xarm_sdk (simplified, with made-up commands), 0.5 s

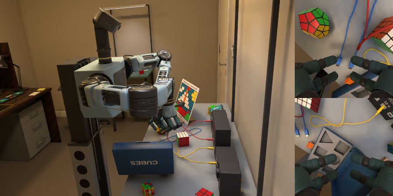R 344 -86 190, 0 0 -100, 63 -77 1, 23, tips 19 -20 109, 19 20 109, -19 20 109, -19 -20 109. L 268 149 68, -2 -3 -100, 81 -58 0, 23, tips 19 20 109, 19 -20 109, -19 -19 109, -19 20 109. Base. Camera 458 -1090 701, -19 93 -32, 98 17 -8
right.set_servo_cartesian([344.0, -86.0, 189.6, 179.7, 0.1, 39.2])
right.set_gripper_position(176)
right.move_thumb(18.6, -19.9, 109.1)
right.move_index(18.6, 19.5, 108.9)
right.move_middle(-18.6, 19.6, 109.1)
right.move_ring(-18.6, -19.6, 108.9)
left.set_servo_cartesian([268.5, 149.1, 67.6, -180.0, 2.0, 54.3])
left.set_gripper_position(175)
left.move_thumb(18.6, 19.6, 108.9)
left.move_index(18.6, -19.5, 108.9)
left.move_middle(-18.6, -19.2, 108.9)
left.move_ring(-18.6, 19.9, 109.0)
base.move(0.0, 0.0, 0.0)

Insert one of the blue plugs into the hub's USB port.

right.set_servo_cartesian([344.1, -86.1, 189.5, 179.7, 0.1, 39.2])
right.move_thumb(18.6, -19.6, 108.6)
right.move_index(18.6, 20.1, 108.9)
right.move_middle(-18.6, 19.8, 109.2)
right.move_ring(-18.6, -19.8, 109.0)
left.set_servo_cartesian([259.7, 156.2, 40.9, -179.9, 2.0, 51.3])
left.set_gripper_position(177)
left.move_thumb(18.6, 19.7, 108.9)
left.move_index(18.6, -20.4, 108.4)
left.move_middle(-18.6, -19.1, 109.0)
left.move_ring(-18.6, 20.4, 109.0)
base.move(0.1, 0.0, 0.0)
